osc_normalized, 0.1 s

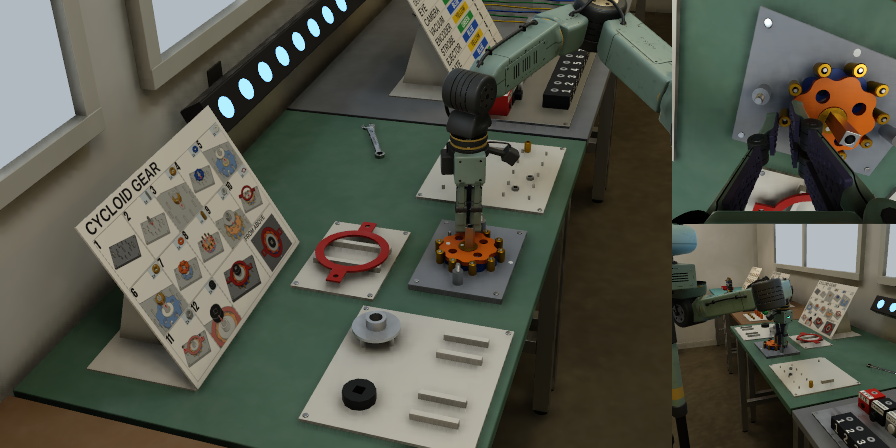R 615 -53 47, 0 0 -100, -4 100 0, 11. Base. Camera 679 1383 912, 10 -85 -52, -99 -8 -6

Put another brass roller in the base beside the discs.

[0.000, 0.000, 0.000, 0.000, 0.000, 0.000, 0.87, 0.000, 0.000, 0.000]
